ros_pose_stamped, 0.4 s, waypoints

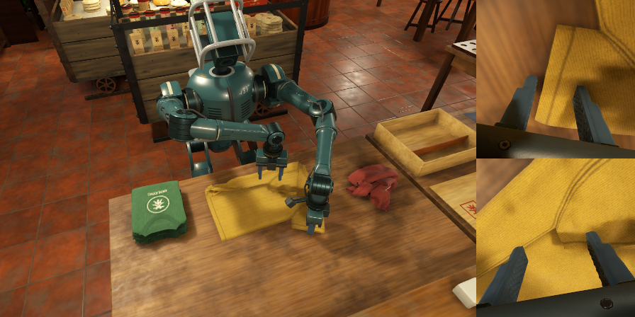R 389 72 859, -1 -1 -100, 40 91 -1, 64. L 613 130 814, 0 0 -100, -87 50 0, 40. Base. Camera 1102 -277 1691, -70 22 -68, 32 95 -2
right_pose: {position: {x: 0.3887, y: 0.0717, z: 0.8592}, orientation: {x: -0.206, y: -0.978, z: 0.005, w: 0.005}}
right_gripper: {position: 0.0643}
left_pose: {position: {x: 0.6126, y: 0.1304, z: 0.8142}, orientation: {x: -0.502, y: 0.865, z: -0.001, w: 0.002}}
left_gripper: {position: 0.0399}
base: {forward: 0.0000, left: 0.0000, turn_left: 0.000}

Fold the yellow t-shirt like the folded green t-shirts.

right_pose: {position: {x: 0.4381, y: -0.0006, z: 0.8575}, orientation: {x: -0.351, y: -0.936, z: 0.007, w: 0.006}}
right_gripper: {position: 0.0573}
left_pose: {position: {x: 0.6128, y: 0.1304, z: 0.8112}, orientation: {x: -0.502, y: 0.865, z: -0.002, w: 0.002}}
base: {forward: 0.0001, left: 0.0000, turn_left: 0.000}
